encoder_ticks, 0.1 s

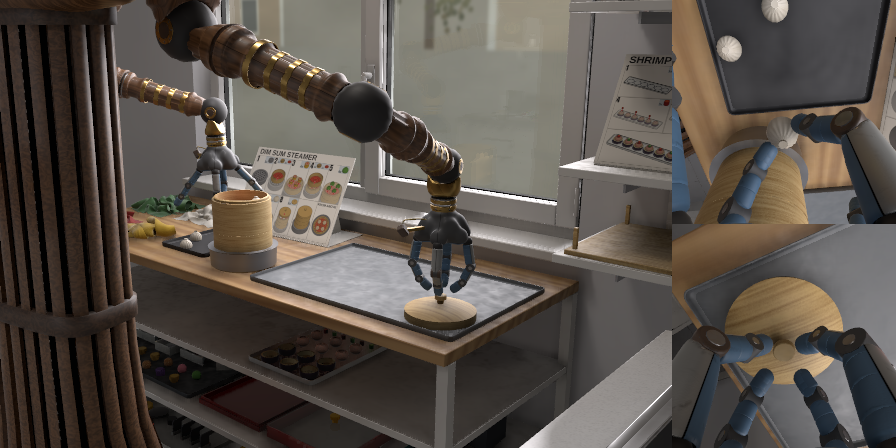R joints 97 74 -113 97 69 -70 -7, 456 -658 86, 0 0 -100, 97 25 0, 41, tips 0 -31 179, 31 0 179, 0 30 179, -30 0 179. L joints 44 78 -110 103 72 -71 -84, 640 164 148, 3 -4 -100, 85 52 1, 29, tips 0 24 179, 137 0 165, 0 -25 179, -136 0 165. Torso joints 490. Base. Camera -1127 -1369 670, 82 52 -25, 53 -85 0
3152,2885,760,3156,2838,1254,1967,41,0,-31,179,31,0,179,0,30,179,-30,0,179,2546,2933,795,3224,2867,1239,1090,29,0,24,179,137,0,165,0,-25,179,-136,0,165,490,0,0,2048

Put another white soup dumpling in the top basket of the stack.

3152,2885,759,3155,2837,1255,1967,41,0,-31,179,31,0,179,0,30,179,-30,0,179,2546,2963,831,3274,2899,1202,1149,14,0,22,178,139,0,163,0,-20,178,-136,0,166,490,0,0,2048
